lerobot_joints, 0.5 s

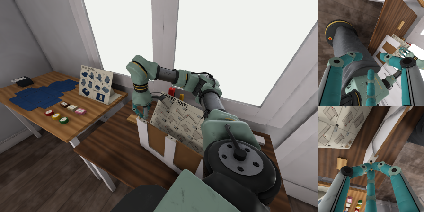R joints 78 62 -63 114 -140 137 86, 429 -340 284, 0 0 -100, -6 100 0, 3, tips 0 -9 146, 9 5 146, -8 5 146. L joints 111 69 -78 107 -83 111 -14, 386 262 471, 0 -57 -82, 88 -38 27, 46, tips 0 31 146, 27 -15 146, -27 -16 146. Torso joints 419. Base. Head -48 38. Camera 83 -64 687, 52 -59 -62, -74 -67 0
{"right_j1.pos": 78.4, "right_j2.pos": 62.1, "right_j3.pos": -63.0, "right_j4.pos": 114.0, "right_j5.pos": -140.1, "right_j6.pos": 136.8, "right_j7.pos": 85.7, "right_grip.pos": 2, "right_thumb_x.pos": 0.0, "right_thumb_y.pos": -9.0, "right_thumb_z.pos": 146.0, "right_index_x.pos": 9.1, "right_index_y.pos": 5.0, "right_index_z.pos": 146.1, "right_middle_x.pos": -8.5, "right_middle_y.pos": 4.8, "right_middle_z.pos": 146.2, "left_j1.pos": 111.4, "left_j2.pos": 68.6, "left_j3.pos": -77.7, "left_j4.pos": 107.3, "left_j5.pos": -83.5, "left_j6.pos": 111.3, "left_j7.pos": -13.7, "left_grip.pos": 32, "left_thumb_x.pos": 0.0, "left_thumb_y.pos": 31.0, "left_thumb_z.pos": 146.4, "left_index_x.pos": 26.7, "left_index_y.pos": -15.1, "left_index_z.pos": 146.4, "left_middle_x.pos": -27.0, "left_middle_y.pos": -15.5, "left_middle_z.pos": 146.4, "t1.pos": 418.9, "forward.pos": 0.0, "left.pos": 0.0, "turn_left.pos": 0.0, "pan.pos": -48.1, "tilt.pos": 38.0}

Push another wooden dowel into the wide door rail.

{"right_j1.pos": 78.4, "right_j2.pos": 61.8, "right_j3.pos": -63.0, "right_j4.pos": 113.7, "right_j5.pos": -140.3, "right_j6.pos": 136.9, "right_j7.pos": 86.0, "right_grip.pos": 0, "right_thumb_x.pos": 0.0, "right_thumb_y.pos": -3.1, "right_thumb_z.pos": 143.3, "right_index_x.pos": 1.9, "right_index_y.pos": 0.9, "right_index_z.pos": 142.0, "right_middle_x.pos": -1.3, "right_middle_y.pos": 0.7, "right_middle_z.pos": 142.1, "left_j1.pos": 111.4, "left_j2.pos": 68.6, "left_j3.pos": -77.7, "left_j4.pos": 107.3, "left_j5.pos": -83.5, "left_j6.pos": 111.3, "left_j7.pos": -13.7, "left_grip.pos": 32, "left_thumb_x.pos": 0.0, "left_thumb_y.pos": 31.6, "left_thumb_z.pos": 146.3, "left_index_x.pos": 26.5, "left_index_y.pos": -15.1, "left_index_z.pos": 146.4, "left_middle_x.pos": -26.6, "left_middle_y.pos": -15.2, "left_middle_z.pos": 146.3, "t1.pos": 418.9, "forward.pos": -0.1, "left.pos": 0.1, "turn_left.pos": 0.0, "pan.pos": -48.0, "tilt.pos": 38.0}
